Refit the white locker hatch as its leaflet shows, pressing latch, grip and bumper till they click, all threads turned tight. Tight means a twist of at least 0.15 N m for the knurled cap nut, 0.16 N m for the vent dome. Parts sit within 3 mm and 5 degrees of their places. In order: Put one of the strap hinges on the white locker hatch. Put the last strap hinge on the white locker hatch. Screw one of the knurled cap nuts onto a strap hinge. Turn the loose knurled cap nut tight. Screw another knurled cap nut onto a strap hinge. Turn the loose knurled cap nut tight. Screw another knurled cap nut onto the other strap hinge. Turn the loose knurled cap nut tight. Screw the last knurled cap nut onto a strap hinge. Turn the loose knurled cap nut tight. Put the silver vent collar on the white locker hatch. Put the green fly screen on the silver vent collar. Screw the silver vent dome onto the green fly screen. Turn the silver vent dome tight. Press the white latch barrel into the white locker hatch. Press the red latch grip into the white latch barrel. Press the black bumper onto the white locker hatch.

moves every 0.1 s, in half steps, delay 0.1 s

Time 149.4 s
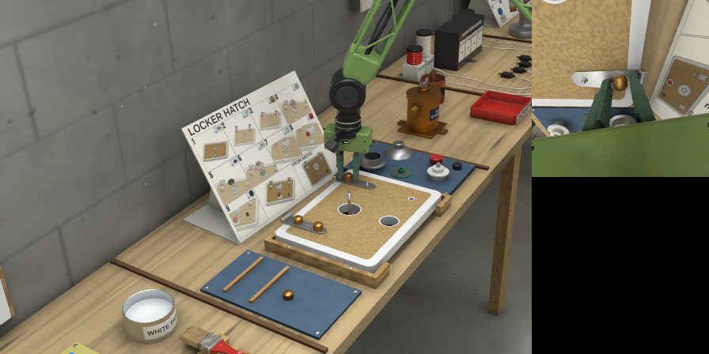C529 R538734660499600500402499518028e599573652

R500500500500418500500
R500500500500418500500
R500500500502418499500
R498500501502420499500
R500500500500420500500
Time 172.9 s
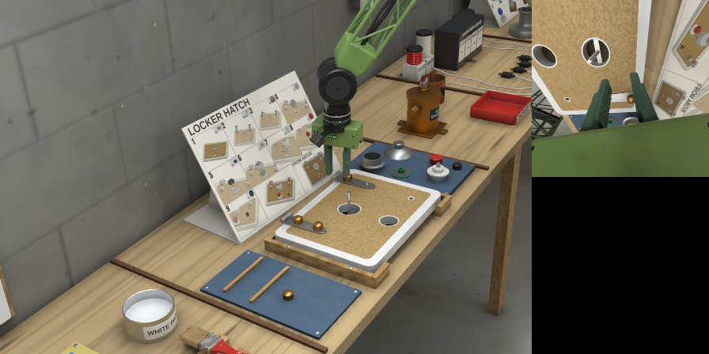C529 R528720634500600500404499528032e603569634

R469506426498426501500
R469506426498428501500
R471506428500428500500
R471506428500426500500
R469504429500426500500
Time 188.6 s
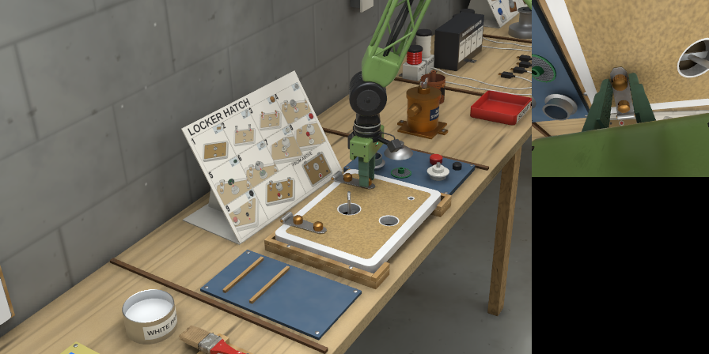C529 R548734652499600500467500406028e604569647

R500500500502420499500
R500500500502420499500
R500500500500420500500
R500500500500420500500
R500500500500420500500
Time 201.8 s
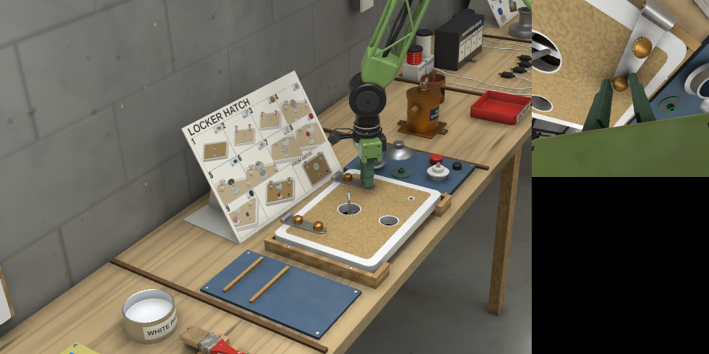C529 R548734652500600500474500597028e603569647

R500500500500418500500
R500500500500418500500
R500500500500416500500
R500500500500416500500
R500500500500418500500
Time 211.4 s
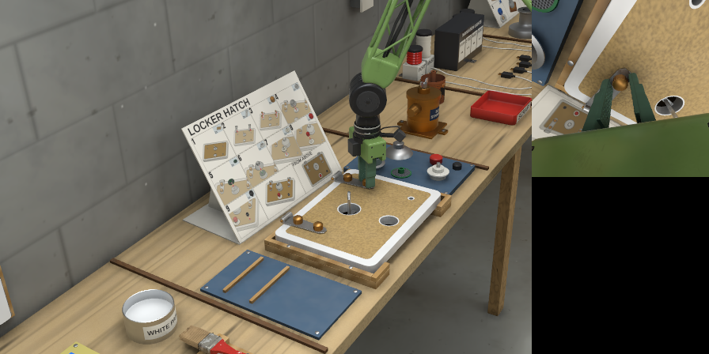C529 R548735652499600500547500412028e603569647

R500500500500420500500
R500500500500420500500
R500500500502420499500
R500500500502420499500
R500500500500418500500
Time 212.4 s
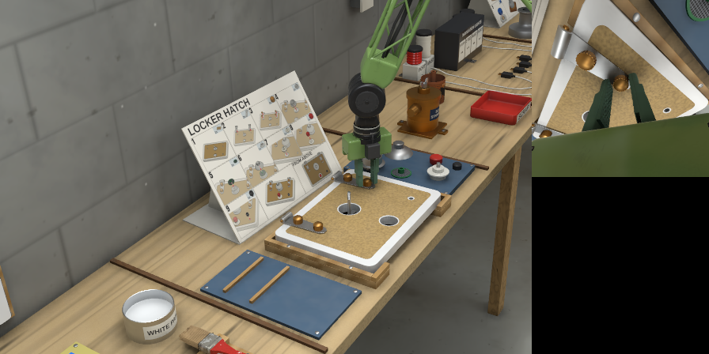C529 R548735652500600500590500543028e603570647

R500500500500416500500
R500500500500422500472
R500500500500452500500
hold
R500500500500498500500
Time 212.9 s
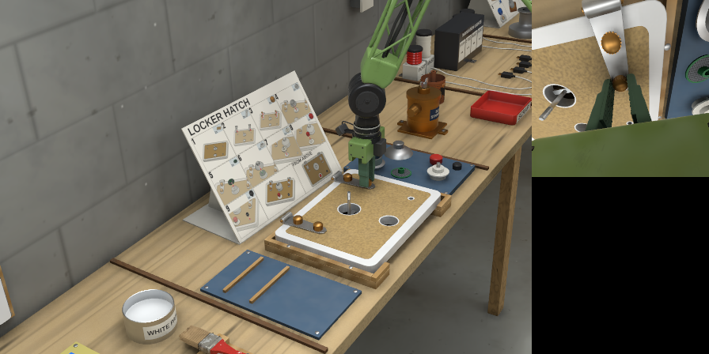C529 R548735652500600500550500587022e603570647

hold
hold
hold
hold
R500500500500534500500
R500500500500570500500
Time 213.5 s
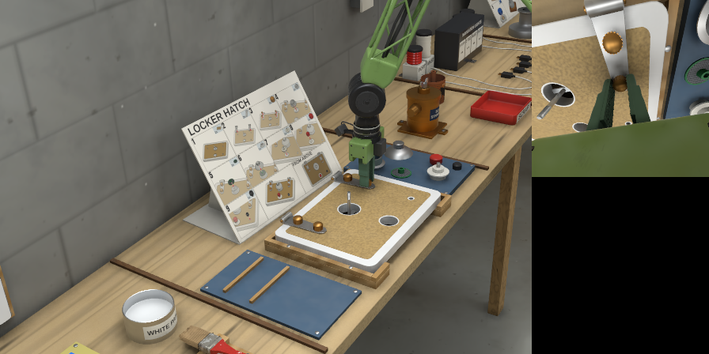C529 R548735652500600500558500582021e603570647

R500500500500582500500
R500500500500582500500
R500500500500584500500
R500500500500584500500
R499500498500582500500
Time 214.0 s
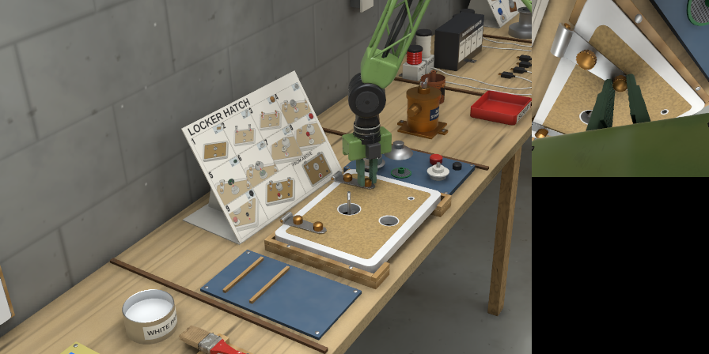C529 R548735652500600500598500518021e603570647

R499500498500582500500
R499500498501582502500
R497500499501582502500
R497500499498582501500
R497500499498580501500
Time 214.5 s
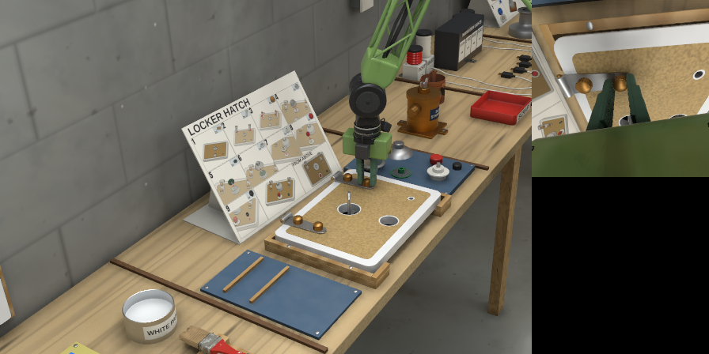C529 R548735652500600500583500444021e603570647

R497500499500580500500
R497500499500580500500
R497500499499580503500
R497500499499580503500
R498500501500580500500
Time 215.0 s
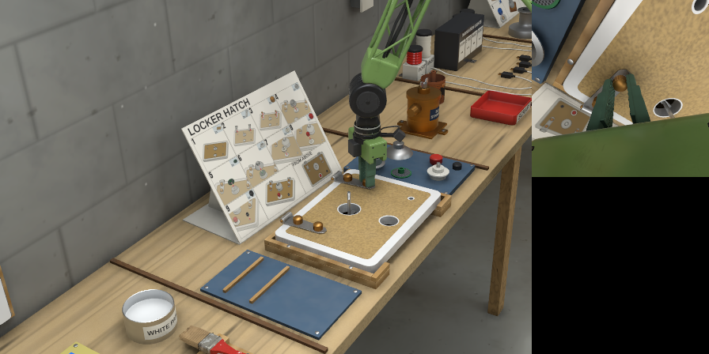C529 R548735652499600500523500403021e603570647

R498500501500580500500
R498500501500580500500
R498500501500580500500
R498500501500580500500
R498500501501580502500
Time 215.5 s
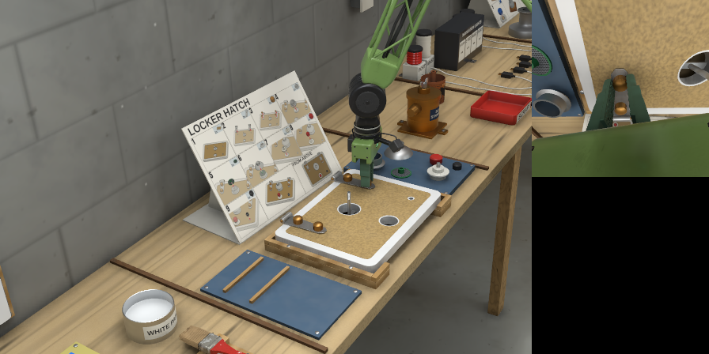C529 R548735652500600500450500413021e603570647

R498500501501580502500
R498500501500580500500
R498500501498580501500
R498500501501582502500
R498500501501582502500
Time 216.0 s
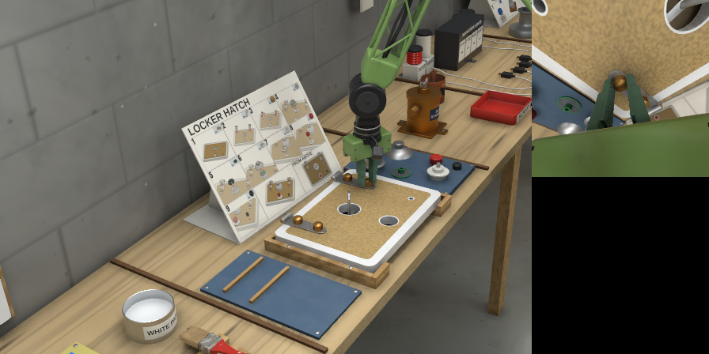C529 R548735652500600501404500471021e603570647

R498500501500582500500
R498500501498584501500
R498500501500584500500
R498500501500582500500
R498500501501582502500
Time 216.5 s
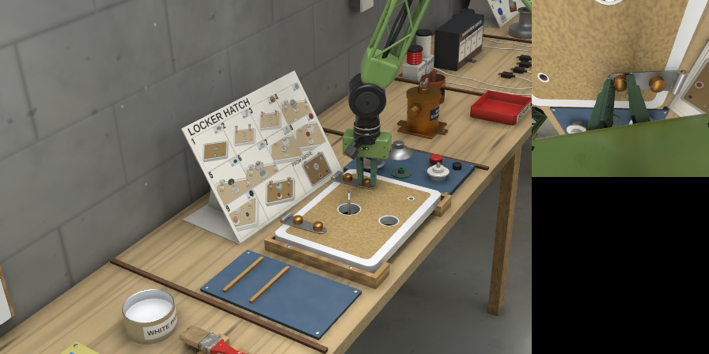C529 R548735652500600500411500546021e602570647

R498500501501584502500
R498500501500582500500
R498500501500556500500
R498500501501526502500
hold
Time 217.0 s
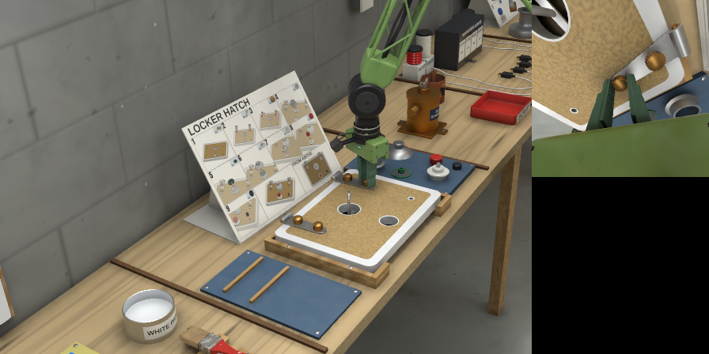C529 R548735652500600500449500586021e602570647

hold
R500500500500500500500
hold
hold
hold
R500500500500500500511
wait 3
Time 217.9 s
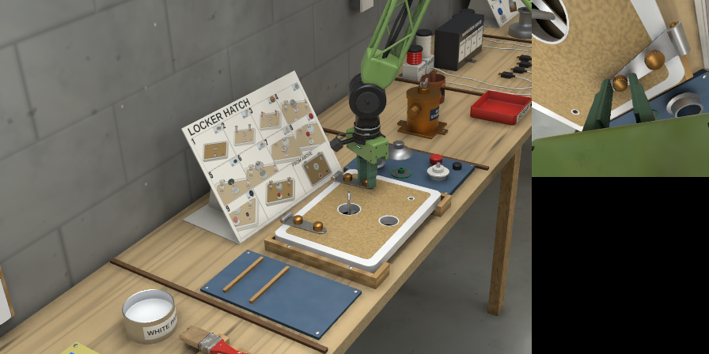C529 R548735652500600500450500586032e603570647

hold
hold
R500480500
R500460500
R500448500
R498450501
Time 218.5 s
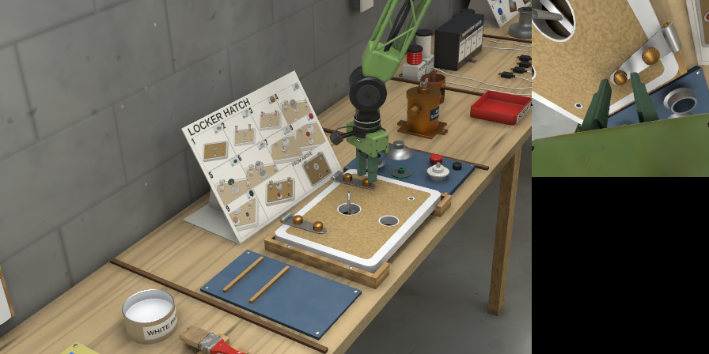C529 R548728652500600500450499586032e608566646

R500454500
R502462499
R500478500
hold
hold
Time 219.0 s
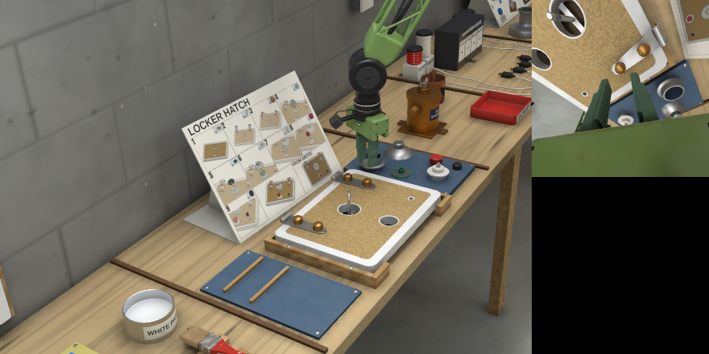C529 R548720652500600500450500586032e614561646

hold
hold
B496496501
B490490503
B483482505
B476474507
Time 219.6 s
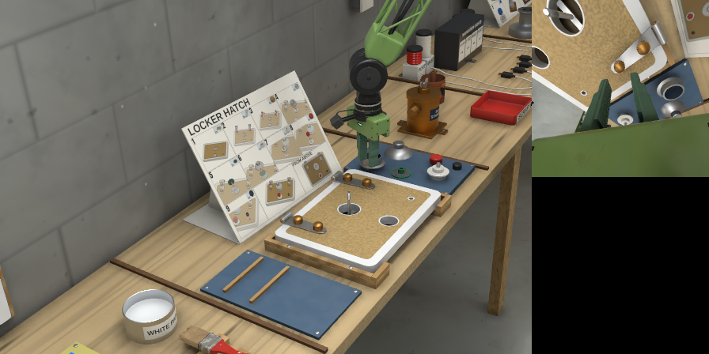C529 R551720654500600500449500586032e617561650

B469468509
B464463510
B460459511
B456456512
B452454514
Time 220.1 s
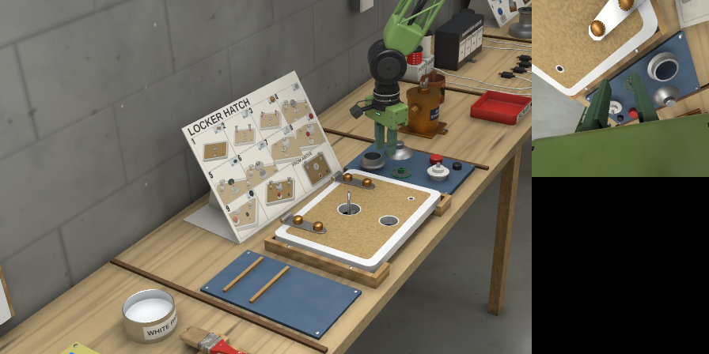C529 R565720669500600500446500584032e633561668

B451453514
B451453514
B451455513
B452457513
B456461512
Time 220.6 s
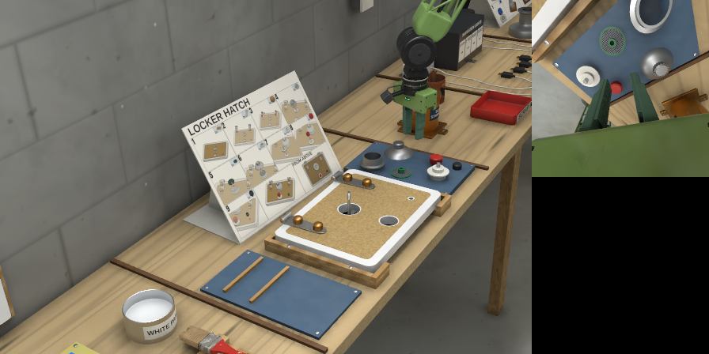C529 R587720690500600500442500581032e654561692

B460465510
B465470509
B471476508
B479483506
B487489503
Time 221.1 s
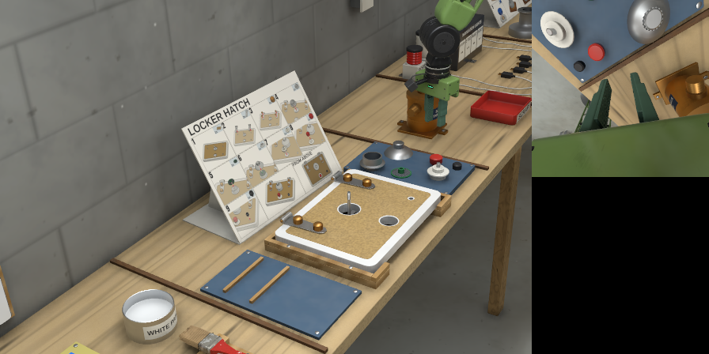C529 R602720704500600500439500579032e668561707

B494495501
hold
hold
hold
hold
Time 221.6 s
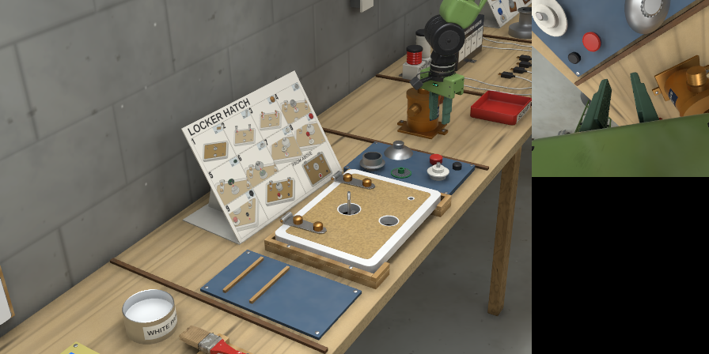C529 R603720706500600500439500579032e669561709

R475500488493518512500
R453500477487534523500
R443498473484544530500
R444498475485546532500
R445498479489542534500
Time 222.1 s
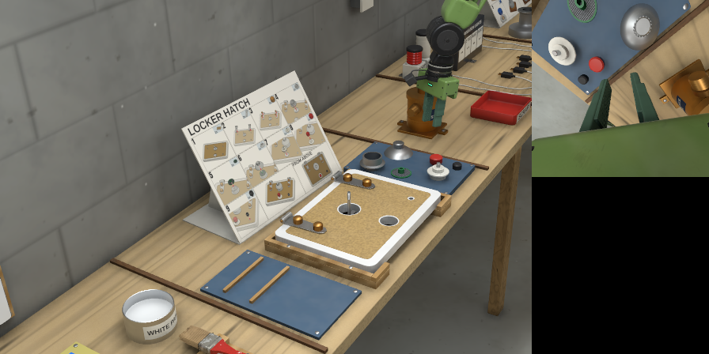C529 R594720701483598493461499592032e669561708

R445496479495532535540
R446494481502518535540
R447496483509510535540
R444494482508518536540
R444492482502530535531
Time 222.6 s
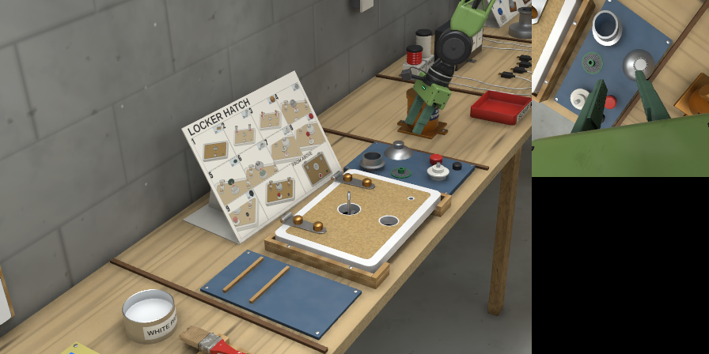C529 R580719696452588499483492598061e666563702

R449492486496540534500
R451494488496546534500
R451494488498546533500
R451494488500546532500
R452496487501544530500
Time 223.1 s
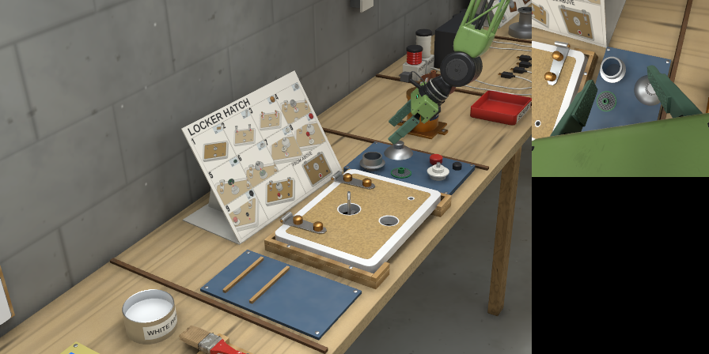C529 R566717692432570520524495597085e659571689

R454502485502538525500
R468512488502522518500
R484518494501510509500
R493514497
hold
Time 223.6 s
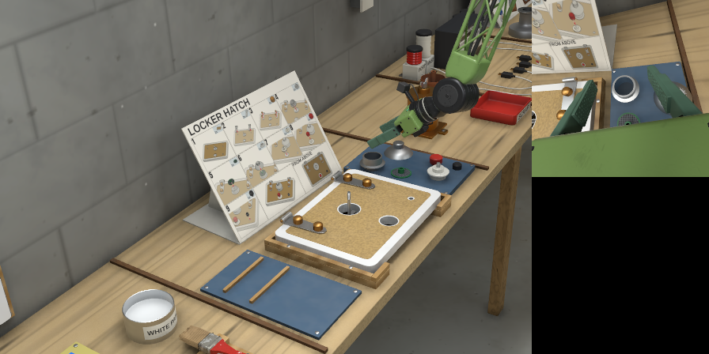C529 R558719689428559537546501589085e652579680

hold
hold
hold
R491518504502500499485
R481536508
R478550510
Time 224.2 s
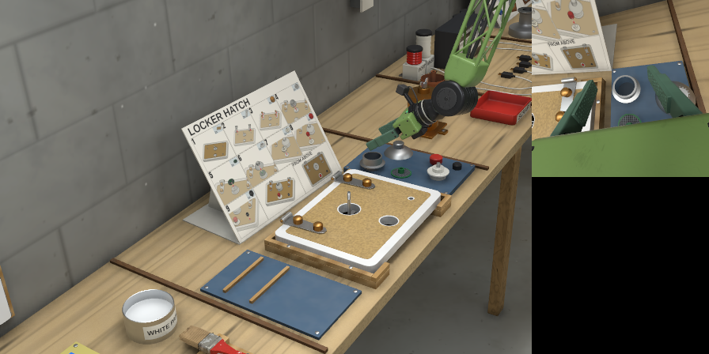C529 R556722690428559537546500589081e649582680

R484546508500498500500
R491542504
R496534501
R500524500
R500518500
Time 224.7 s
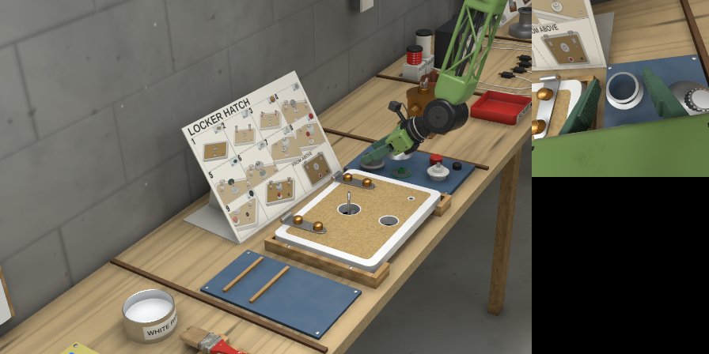C529 R553733691428559537545499589070e642590679

hold
hold
R500500500500500500477
hold
hold
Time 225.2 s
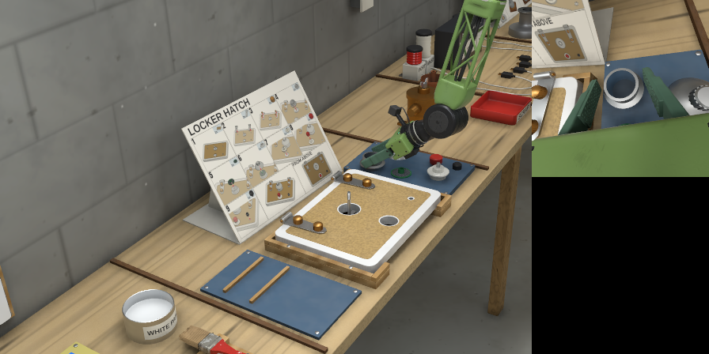C529 R553735691428559537545499589063e641591679

hold
hold
hold
R500500500500500500493
hold
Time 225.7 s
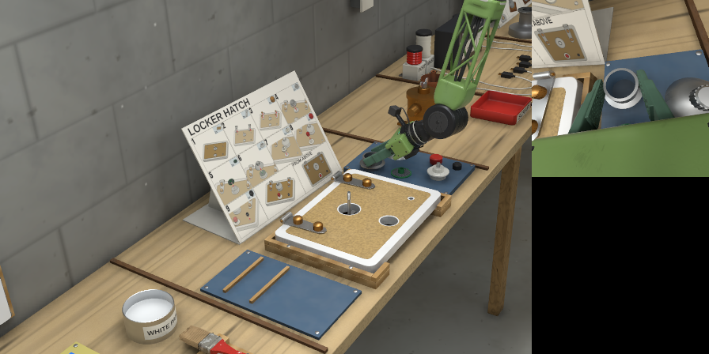C529 R553735691428559537545499589052e641591679

R500500500500500500504
hold
hold
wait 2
R498480497
R495460489
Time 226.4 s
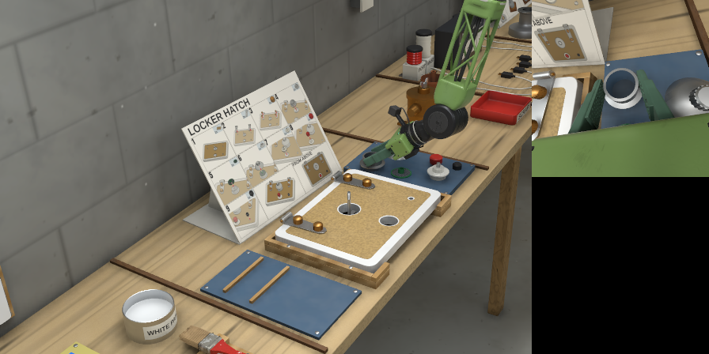C529 R553735691428559537545499589052e642590679

R488448465500494500500
R479450437500488500500
R470456416501484502500
R465460405499480503500
R463466399498476501500
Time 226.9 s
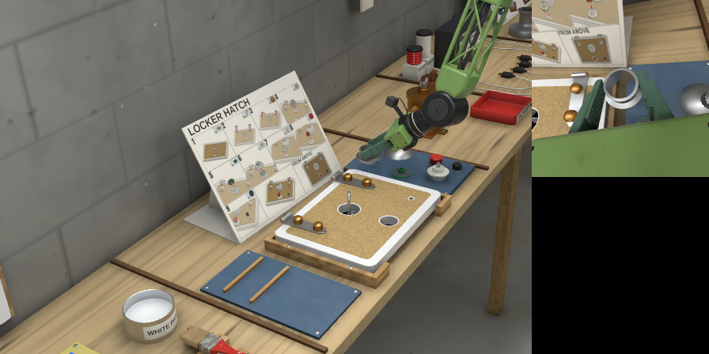C529 R548723676425558530537499593052e649584673

R463466399500474500500
R462466398500474500500
R463466399500474500500
R465466398500474500500
R466468400498476501500
